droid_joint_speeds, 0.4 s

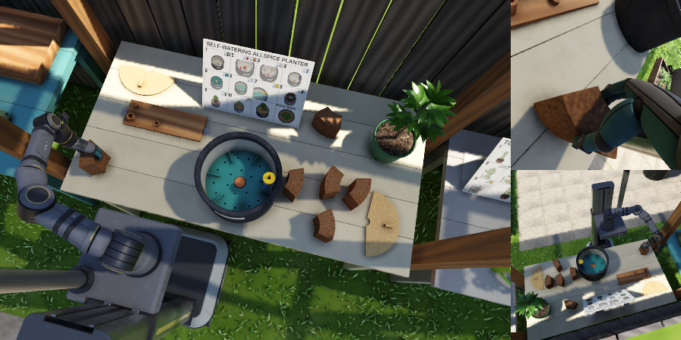R joints -81 71 -56 71 40 85 114, 363 331 115, -17 24 -95, -1 -97 -25, 52, tips 13 8 105, 20 74 105, 6 73 105. Torso joints 577. Base. Camera 87 -384 1395, 27 7 -96, 24 -97 0

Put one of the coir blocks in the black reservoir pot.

[-0.24, -0.49, -0.33, 0.58, -0.20, 0.09, -0.17, 0.53, 0.000, 0.000, 0.000, 0.000, 0.000, 0.000, 0.000, 0.000, 0.000, 0.000, 0.000, 0.000, 0.000]
